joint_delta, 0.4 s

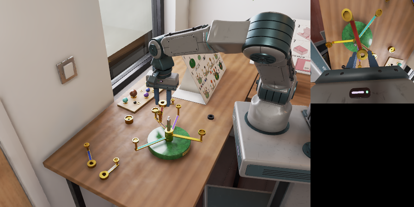R joints -70 45 -87 120 50 67 58, 462 51 200, 0 0 -100, 99 -14 0, 33. Torso joints 569. Base. Camera 338 831 758, 16 -80 -58, -99 -17 -3

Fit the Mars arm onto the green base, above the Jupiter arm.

R495531512534545482571467 B500500500
